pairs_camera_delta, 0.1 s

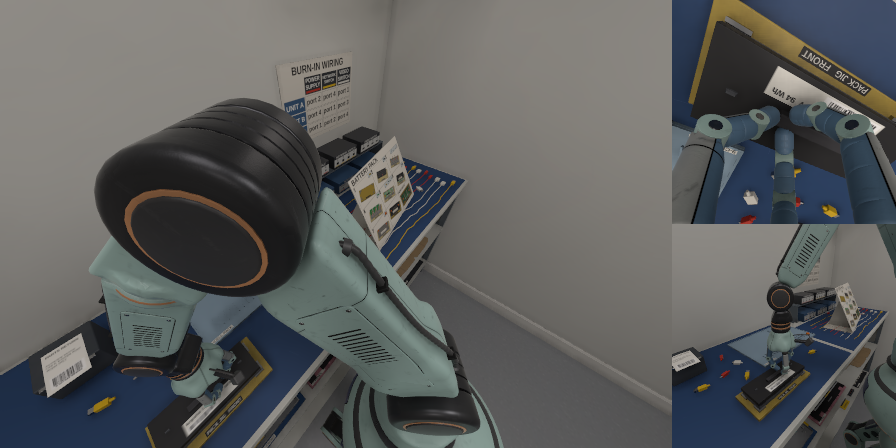R -273 360 519, 0 71 71, -67 53 -52, 11, tips 0 -13 146, 13 7 146, -11 7 146. Base. Camera 680, 0 -71 -70

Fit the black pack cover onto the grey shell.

position x=+0 y=+5 z=+4 rotation rx=-0.1 ry=-0.1 rz=+0.0 grip=-11 thumb thumb_x=+0 thumb_y=+13 thumb_z=-7 index index_x=-18 index_y=-9 index_z=-11 middle middle_x=+18 middle_y=-9 middle_z=-11 | base forward=+0 left=+0 turn_left=+0.0
